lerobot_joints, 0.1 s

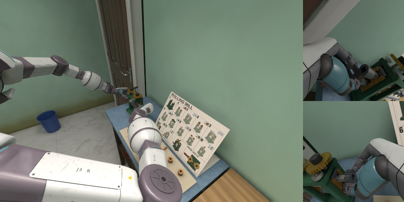R joints 75 32 -91 101 5 -32 135, 697 151 117, 7 84 -54, 100 -9 -1, 20, tips 22 31 153, 23 86 155, 9 56 79. L joints 78 60 -110 63 31 58 127, 704 405 79, -3 -99 -16, -100 3 1, 12, tips 21 -40 153, 34 -72 155, 8 -73 154. Torso joints 534. Camera 311 -566 721, 46 70 -56, 83 -55 -1
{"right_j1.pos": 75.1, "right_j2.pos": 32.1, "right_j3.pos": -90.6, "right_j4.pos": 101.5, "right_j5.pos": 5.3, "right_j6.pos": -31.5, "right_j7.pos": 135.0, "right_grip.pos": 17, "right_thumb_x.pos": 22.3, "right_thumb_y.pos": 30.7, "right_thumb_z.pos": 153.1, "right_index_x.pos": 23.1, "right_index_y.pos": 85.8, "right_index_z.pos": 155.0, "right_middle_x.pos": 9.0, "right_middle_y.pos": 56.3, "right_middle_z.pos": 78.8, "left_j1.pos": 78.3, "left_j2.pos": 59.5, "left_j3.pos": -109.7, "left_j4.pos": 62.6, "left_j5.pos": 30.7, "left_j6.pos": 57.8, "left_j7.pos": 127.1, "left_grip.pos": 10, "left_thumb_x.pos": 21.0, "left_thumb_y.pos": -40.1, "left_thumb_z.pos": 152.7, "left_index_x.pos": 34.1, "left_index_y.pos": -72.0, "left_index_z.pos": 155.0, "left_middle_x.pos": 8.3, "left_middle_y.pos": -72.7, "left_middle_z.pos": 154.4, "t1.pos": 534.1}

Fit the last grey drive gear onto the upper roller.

{"right_j1.pos": 75.4, "right_j2.pos": 31.5, "right_j3.pos": -90.9, "right_j4.pos": 101.3, "right_j5.pos": 5.1, "right_j6.pos": -31.9, "right_j7.pos": 135.5, "right_grip.pos": 5, "right_thumb_x.pos": 26.2, "right_thumb_y.pos": 59.7, "right_thumb_z.pos": 144.1, "right_index_x.pos": 27.4, "right_index_y.pos": 56.7, "right_index_z.pos": 146.0, "right_middle_x.pos": 9.0, "right_middle_y.pos": 56.3, "right_middle_z.pos": 78.9, "left_j1.pos": 78.4, "left_j2.pos": 59.6, "left_j3.pos": -109.7, "left_j4.pos": 62.8, "left_j5.pos": 30.7, "left_j6.pos": 57.7, "left_j7.pos": 127.1, "left_grip.pos": 0, "left_thumb_x.pos": 24.6, "left_thumb_y.pos": -67.0, "left_thumb_z.pos": 142.7, "left_index_x.pos": 31.7, "left_index_y.pos": -59.0, "left_index_z.pos": 150.0, "left_middle_x.pos": 7.4, "left_middle_y.pos": -59.5, "left_middle_z.pos": 148.3, "t1.pos": 534.4}
